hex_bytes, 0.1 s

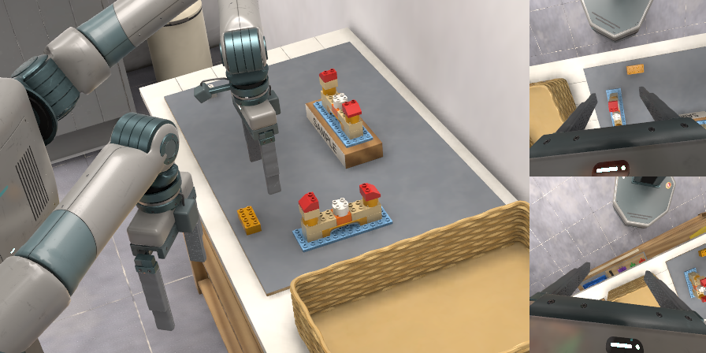R -235 892 914, 0 100 0, 27 0 96, 128. L -127 1002 1315, 1 100 0, -31 0 95, 100. Base. Camera 1931, -8 61 79, 99 13 0

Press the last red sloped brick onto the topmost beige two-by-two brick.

800800800800800800000807805802800800800386800800800
